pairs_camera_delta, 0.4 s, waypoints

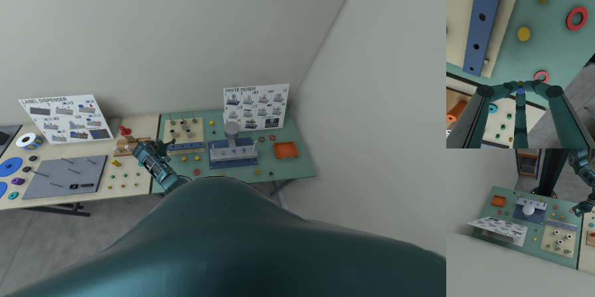R -337 61 860, 0 49 87, 1 87 -49, 9, tips 0 -13 152, 11 7 152, -11 6 152. Base. Camera 873, 0 -49 -87

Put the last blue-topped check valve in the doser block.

position x=+106 y=-83 z=-50 rotation rx=+0.2 ry=+9.1 rz=+15.1 grip=-9 thumb thumb_x=+0 thumb_y=+11 thumb_z=-6 index index_x=-14 index_y=-8 index_z=-9 middle middle_x=+14 middle_y=-8 middle_z=-9 | base forward=+0 left=+0 turn_left=+0.0
